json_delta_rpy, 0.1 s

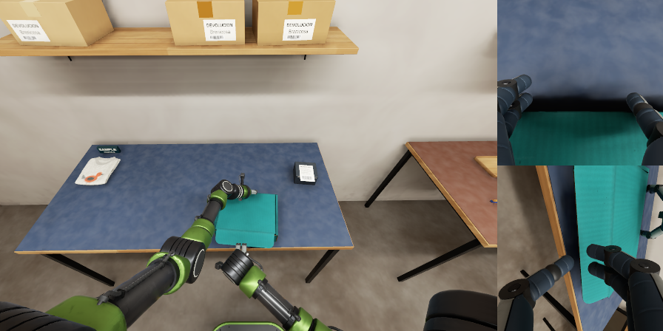R 408 29 100, 72 -3 -69, 69 -3 72, 15, tips 0 -16 144, 12 16 146, -12 16 146. L 736 26 74, 64 -6 -77, -16 -99 -5, 110, tips 0 64 146, 12 -63 146, -12 -63 147. Base. Head 0 48. Camera 112 0 953, 67 0 -74, 0 -100 0

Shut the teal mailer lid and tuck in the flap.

{"right": {"position": {"x": -0.8, "y": -0.4, "z": -6.8}, "grip": 0.16}, "left": {"grip": 0.86}}
